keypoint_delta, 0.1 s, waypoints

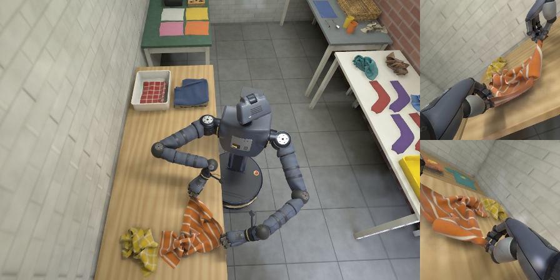R -90 1314 432, -16 97 -19, -67 -25 -70, 0, tips 18 47 120, 22 61 126, 4 59 126, -13 54 122, -28 55 109. L 76 1330 197, -42 91 -5, 90 42 13, 0, tips 16 -52 123, 21 -68 125, 4 -65 125, -12 -60 121, -27 -65 109. Base. Camera 1423, -1 85 53, 100 1 0

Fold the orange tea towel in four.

R500457488499499498499499498t501517492i498482493m500491496r500501500l500500500 L489430487526509496526513492t504474486i499515496m500508497r500500500 B501500500
